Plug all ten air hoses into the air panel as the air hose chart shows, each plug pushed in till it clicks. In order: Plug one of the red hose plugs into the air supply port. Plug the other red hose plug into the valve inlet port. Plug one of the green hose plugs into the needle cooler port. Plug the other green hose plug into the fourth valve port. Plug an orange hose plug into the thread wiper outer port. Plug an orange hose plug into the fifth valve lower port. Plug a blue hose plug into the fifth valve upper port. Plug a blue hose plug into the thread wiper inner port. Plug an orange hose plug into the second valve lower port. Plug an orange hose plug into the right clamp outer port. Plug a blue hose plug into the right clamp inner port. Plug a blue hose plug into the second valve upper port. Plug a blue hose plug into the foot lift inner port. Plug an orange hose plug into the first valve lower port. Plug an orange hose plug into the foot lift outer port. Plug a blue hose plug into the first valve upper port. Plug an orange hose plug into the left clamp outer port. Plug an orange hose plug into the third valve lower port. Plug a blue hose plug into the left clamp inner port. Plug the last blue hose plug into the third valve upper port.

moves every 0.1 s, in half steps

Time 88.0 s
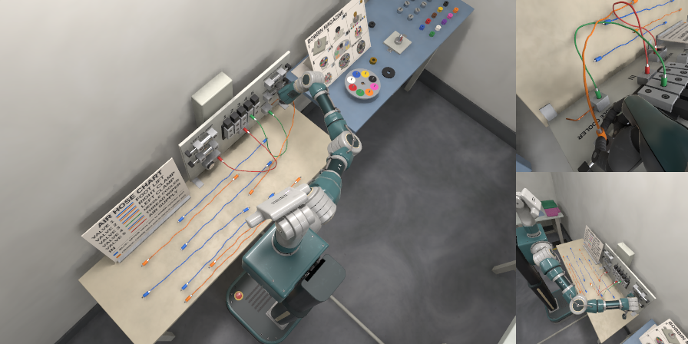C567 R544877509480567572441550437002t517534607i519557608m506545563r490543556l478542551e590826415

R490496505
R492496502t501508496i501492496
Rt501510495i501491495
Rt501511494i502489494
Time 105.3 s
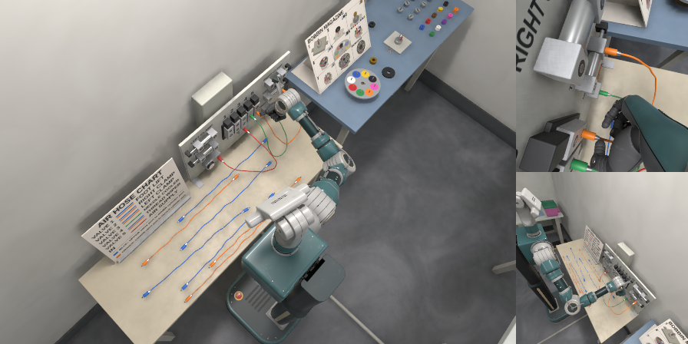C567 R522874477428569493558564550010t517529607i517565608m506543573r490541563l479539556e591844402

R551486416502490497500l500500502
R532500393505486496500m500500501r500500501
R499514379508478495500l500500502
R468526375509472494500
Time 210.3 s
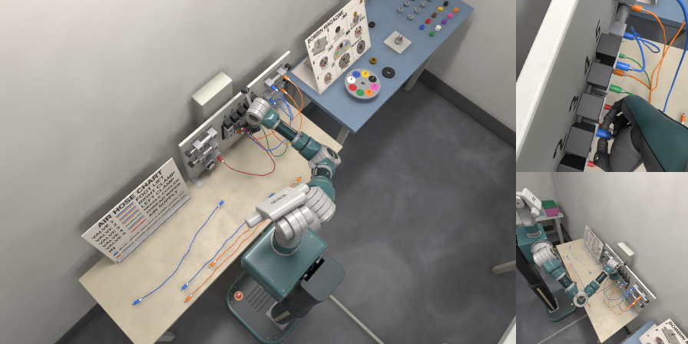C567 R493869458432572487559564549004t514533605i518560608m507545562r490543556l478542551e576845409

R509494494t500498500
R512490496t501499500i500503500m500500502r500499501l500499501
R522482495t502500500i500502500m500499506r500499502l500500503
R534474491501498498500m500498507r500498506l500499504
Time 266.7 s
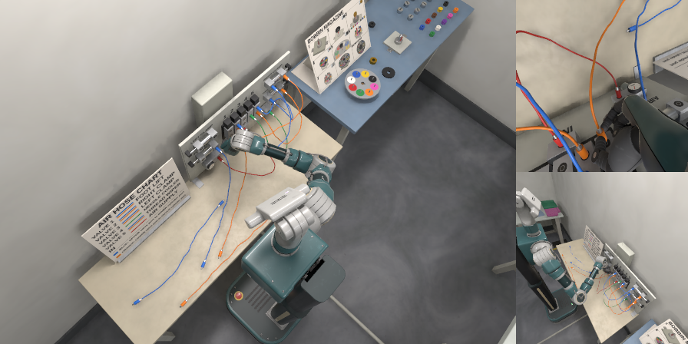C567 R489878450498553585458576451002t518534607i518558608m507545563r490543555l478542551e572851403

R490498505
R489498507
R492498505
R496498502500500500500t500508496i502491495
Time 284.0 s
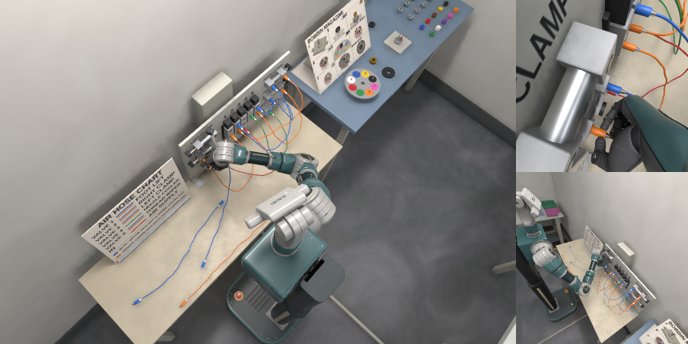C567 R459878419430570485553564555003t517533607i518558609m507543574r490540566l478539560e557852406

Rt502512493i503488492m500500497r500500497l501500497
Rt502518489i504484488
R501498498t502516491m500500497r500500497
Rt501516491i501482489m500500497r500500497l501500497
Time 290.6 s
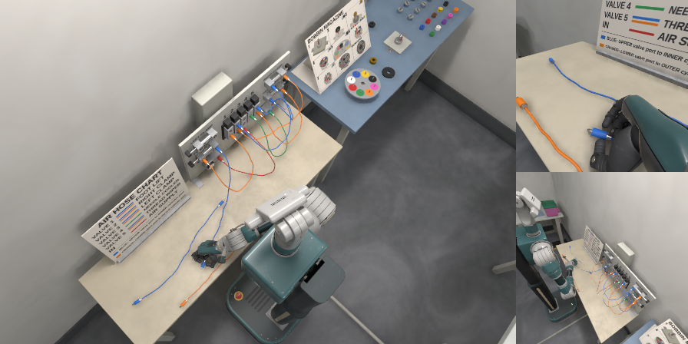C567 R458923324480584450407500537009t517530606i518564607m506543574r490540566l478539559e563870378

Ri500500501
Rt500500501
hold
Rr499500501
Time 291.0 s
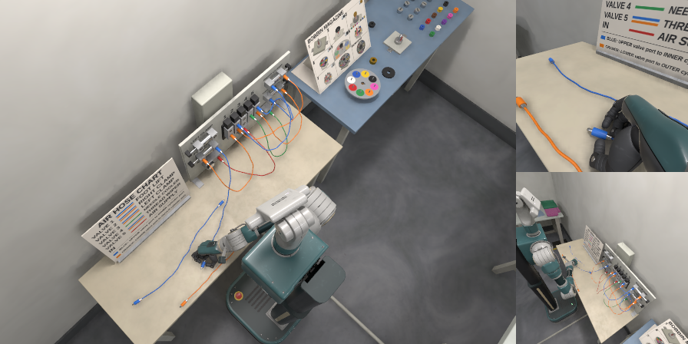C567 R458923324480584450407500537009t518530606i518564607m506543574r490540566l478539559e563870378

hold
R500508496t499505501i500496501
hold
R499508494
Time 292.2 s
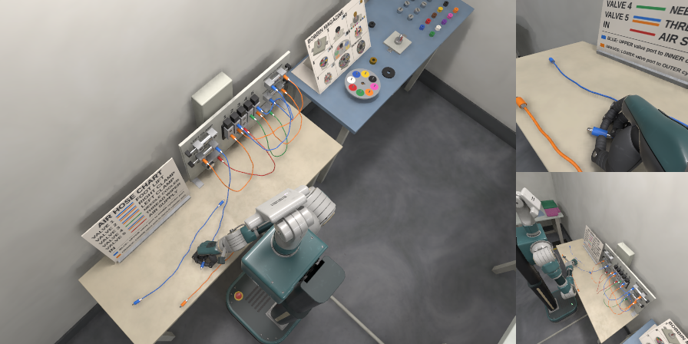C567 R458924324480585450407500537000t518535605i520557607m506543571r490540563l479539556e563870378

R505470503i501487493m500500497r500500497l500500498
R512458515504506500500t501509496i500491496m500500497r500500497l500501498
R522456528512510503500t501505497i499495497m500500497r500500497l501501498
R538462545525520506500m500500497l500501498
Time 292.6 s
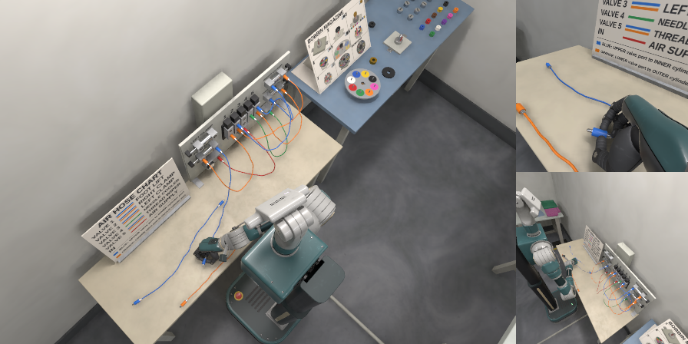C567 R460916327478586454409498540000t517535606i520557607m506543567r490540560l479540554e567869379

R549470562535530508500t501507496i500493496m500500497r500501497l500501498e576494470
R553470576540538511500t501509495i501492495m500501498
R551466587544540513500t501511495i502490495m500501498l500501498
R550460593543544515500t501512494i502489494m500501499r499501499e570488457
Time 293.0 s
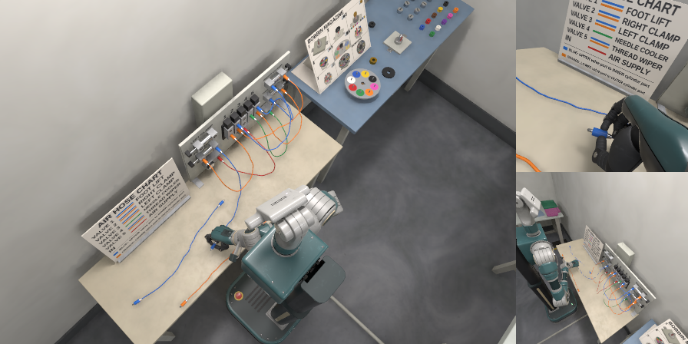C567 R470910344464592484421479558001t517535606i519557607m506544564r490541557l478541552e583867372

R549456598541546517500t502514493i503488493m500501499e561486463
R547452601538548519500r499501499e551484468
R548450604532550520500t502515492i503487492r500501499e542484475
R549446607527552522500e532486483
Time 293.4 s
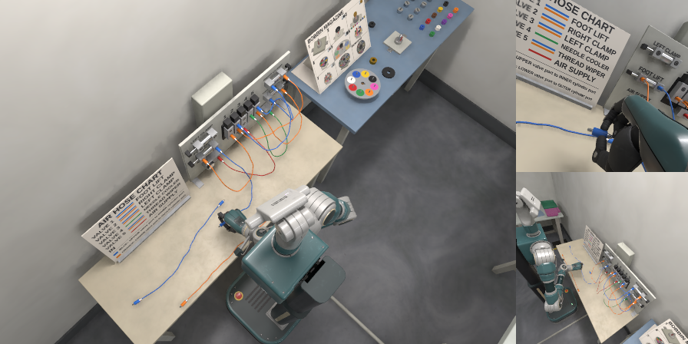C567 R479900366453586520447454571001t517535606i519557607m506545563r490542556l478542551e594864366

R550446608522552521500e525490487
R549446609517552522500e517492492
R549446609512552522500e510496495
R550444612505554522500e502500497
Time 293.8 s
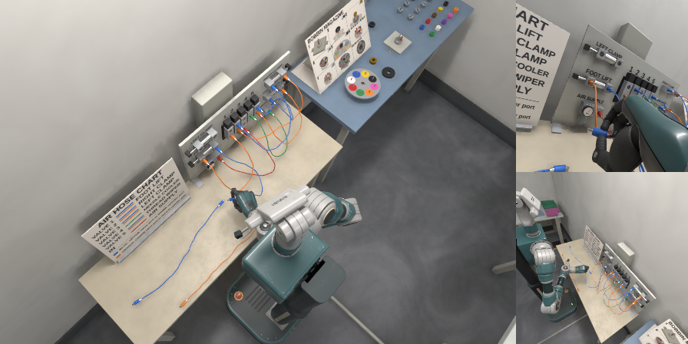C567 R489888390453575547482440578001t517535606i519557607m506545563r490542556l478542551e598862364

R550444612498554522500e494504498
R547444613492556521500e481512500
R544446613487556518500e465520504
R534448614481556514500e438530508
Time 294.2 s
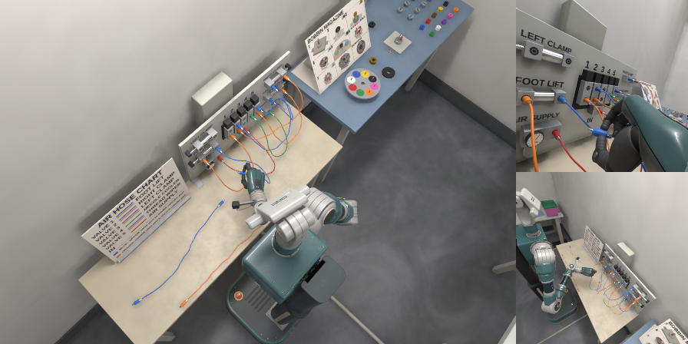C567 R499877414463572559521445581001t517535606i519557607m506545563r490542556l478542551e594864364

R520452614479556515500e408538518
R496462611476556511500e372540530
R471474605476552508500e346532545
R454484587480542506500e350518542
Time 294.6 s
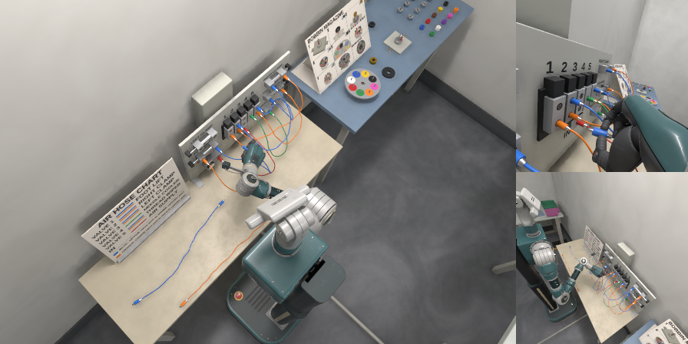C567 R500870437480579558555460573001t517535606i519557607m506545563r490542556l478542551e571871370

R448492567485528502500e368510518
R460496541492516502500e406504502
R475496520e452500501
R490498508t502514493i503487493r500501500e485500505
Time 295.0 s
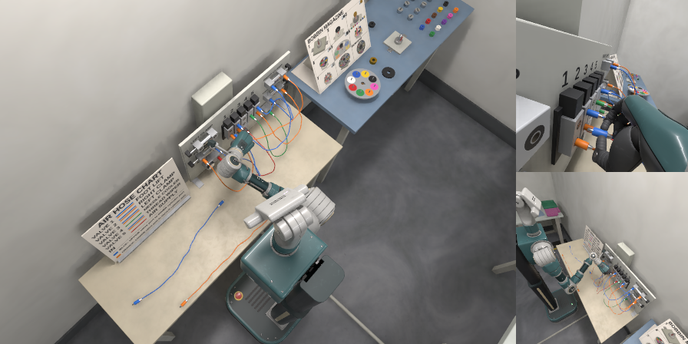C567 R492869447487583555565466568001t517535606i519557607m506545563r490542556l478542551e551872372

Rt501509495i502490495
Rt500506497i501493497
hold
hold
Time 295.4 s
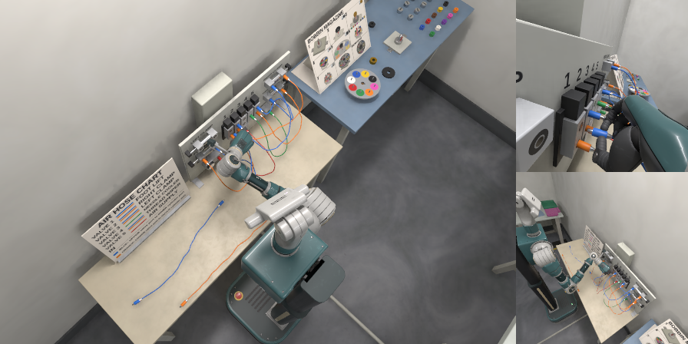C567 R492869448486582555565466568001t517535606i519557607m506545563r490543556l478542551e551872373

hold
hold
hold
hold
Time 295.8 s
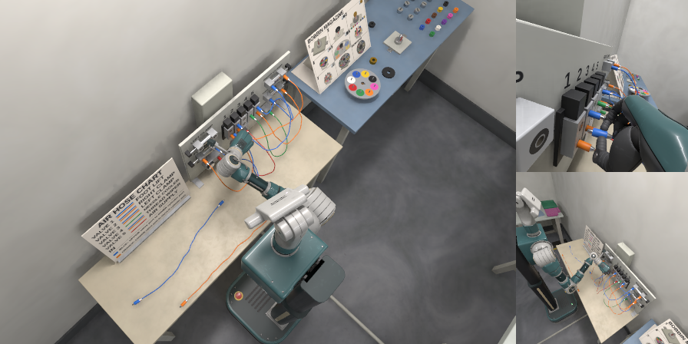C567 R492869448486582555565466568001t517535606i519557607m506545563r490543556l478542551e551872373

R494498501502508501500
R490498508502516501500
R487498509502514501500
R491498506
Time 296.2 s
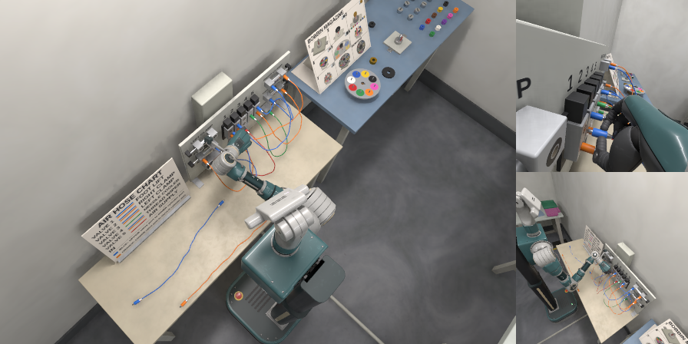C567 R490869449490582556570466562001t517535606i519557607m506545563r490543556l478542551e546872373

R492498505502502501500
R491498506502502501500
R492498505500502500500
Rt502508497i502492496
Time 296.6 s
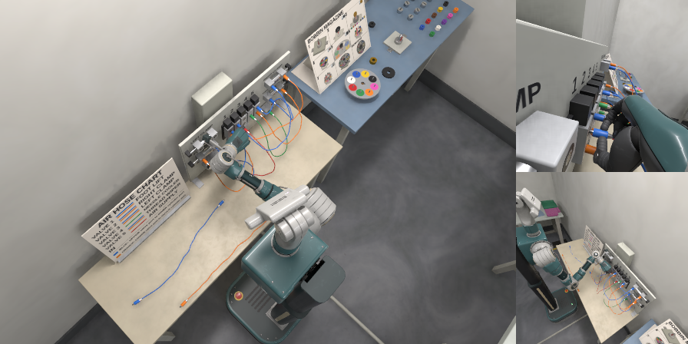C567 R489869451491582557572466561001t516535606i518557607m506545563r490543556l478542551e544871374

Rt502509496i502490495
Rt502511495i502489494
R496500500t503512494i502488493
Rt503516491i503485490
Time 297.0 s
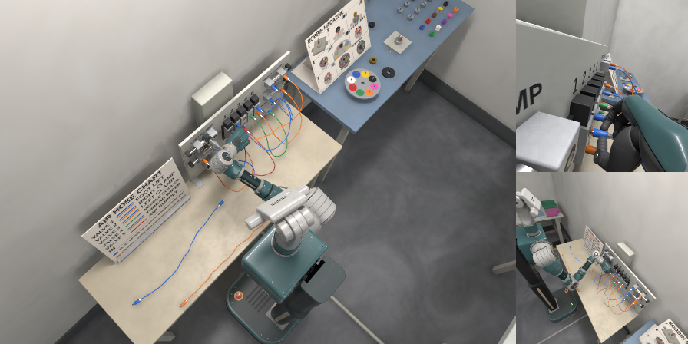C567 R489869451491582557572466561001t515535606i519557607m506545563r490543556l478542551e544871374

R494498501502504501500t504518490i504483489
R493498503503506502500t504519489i504482488
R490498505503508502500
R489498507503508502500
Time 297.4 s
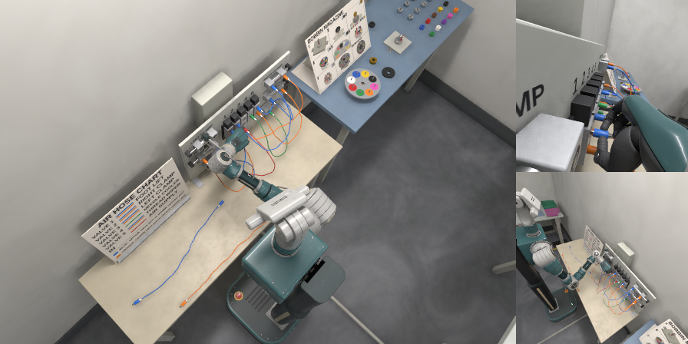C567 R489869451492581558574466557000t515535606i519557607m506545563r490543556l478542551e542871374

R485498509501508503500
R485498509501506503500
R487498509
hold
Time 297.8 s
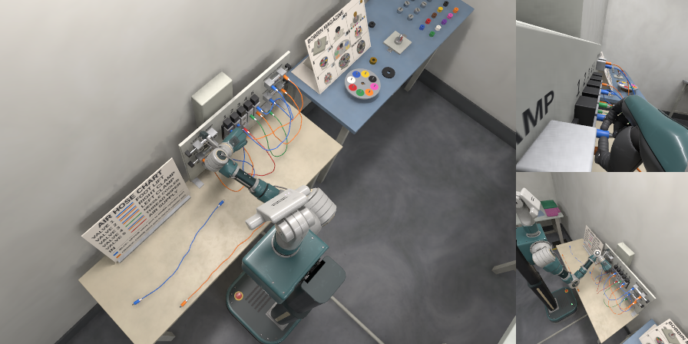C567 R488869452494580559577467554000t514536606i519557607m506545563r490543556l478542551e539871374

hold
R492498505501498498500t503510496i502490495
R494498501501494498500t500501500i500499500
R497498501499490497500t500499500i500501500
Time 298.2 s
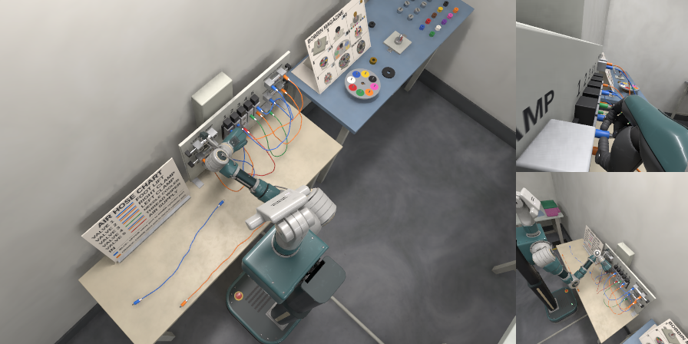C567 R487869452492580559576466556001t513535606i518558608m506545563r490543556l478542551e539871374

R502500497498488496500t501498500i500501500
R506500494497490498500t501497501i500501500
R505498492497494498500t501496501i500502499
R504494490t500495500i500504499
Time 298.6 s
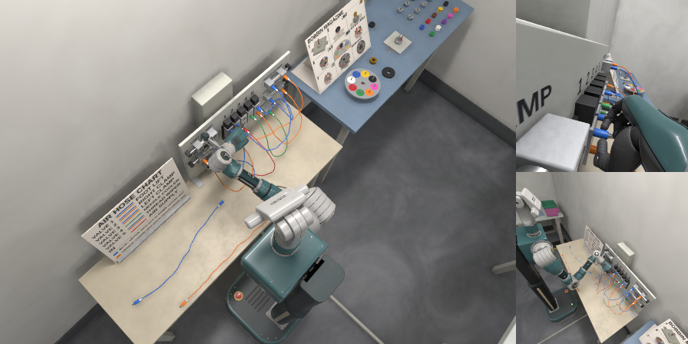C567 R488869451491582557572466561006t514531607i518560607m506545563r490543556l478542551e542871374

R504488486t500498499
R508480477i499503500m500499502r500499502l500499501
R513472465503498499500t502501500m500499506r500498503l500498504
R520476446508490495500t503501501r500498507l501498506e537508486
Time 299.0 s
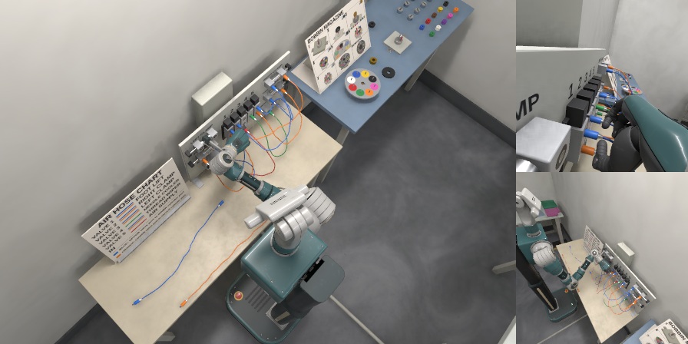C567 R490864447490581558571465561008t515530606i518563607m506544566r490542558l478540553e543872373

R525490426512482489500t503500501i500500501m500500506r500500504l500500504e568512475
R532514409517470480500m500500506r500499503l500500502e599516444
R535534397522462473500r500500502l500500502e622512423
R542550389521458466500m500500502
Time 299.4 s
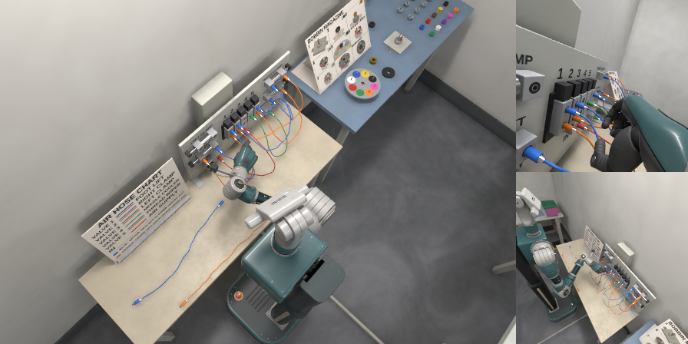C567 R497868428488575565550448569008t517530607i518564608m506544573r490541563l478540557e562875363

R546556390519456462500m500500502r500500502
R549560393512456458500r500500502l500500502
R551560397506460454500e623454485
R551558400501464451500e601452493
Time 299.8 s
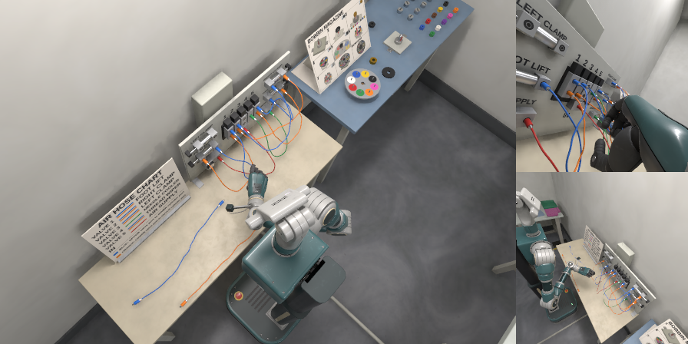C567 R507880406491573568510433574008t517530607i518564608m506543574r490541565l478540559e590868355

R550556406494466449500r500499501l501499501e583454496
R548554412488468448500e565458494
R545552417484472447500e552464493
R543554425479474447500e539470494
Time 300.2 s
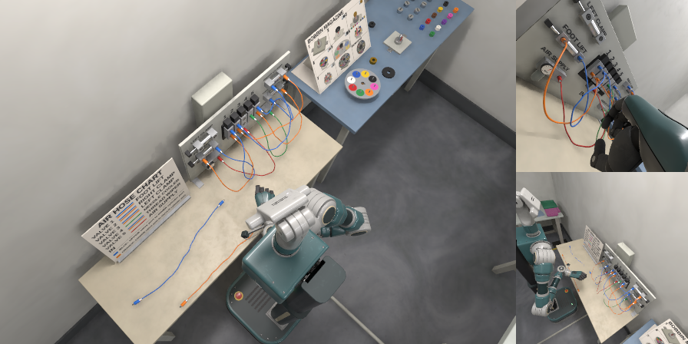C567 R518891388505579561470443576008t517530607i518564608m506543574r490540566l479539560e604860354

R538554432477474447500e531476496
R535558444474476448500e522482502
R532564457471476449500e514490509
R528568475472478451500e505494518
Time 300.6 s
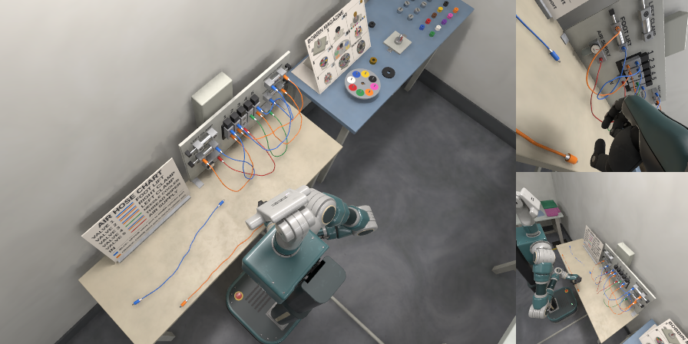C567 R527904377526584548440474576008t517530607i518564608m506543574r490540566l479539560e609856354

R521568492473480457500
R512554503478484467500
R505536503484490476500
R502518501491496487500
